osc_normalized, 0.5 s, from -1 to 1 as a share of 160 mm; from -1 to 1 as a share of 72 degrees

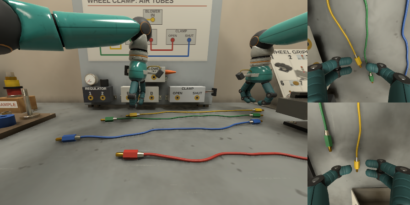R 664 -409 32, 2 -8 -100, 100 7 2, 28, tips 0 -23 130, 12 22 131, -12 22 131. L 591 62 39, 2 8 -100, -100 8 -1, 28, tips 0 24 130, 12 -22 131, -12 -22 131. Base. Head 0 12. Camera 192 0 138, 98 0 -21, 0 -100 0

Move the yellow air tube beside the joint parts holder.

[0.000, 0.000, 0.000, 0.000, 0.000, 0.000, 0.56, 0.000, 0.000, 0.000, 0.000, 0.000, 0.000, 0.000, 0.000, 0.000, 0.008, 0.017, -0.028, -0.007, 0.101, 0.197, 0.55, 0.000, 0.000, 0.000, 0.000, 0.000, 0.000, 0.000, 0.000, 0.000, 0.000, 0.000, 0.000, 0.000, 0.000]
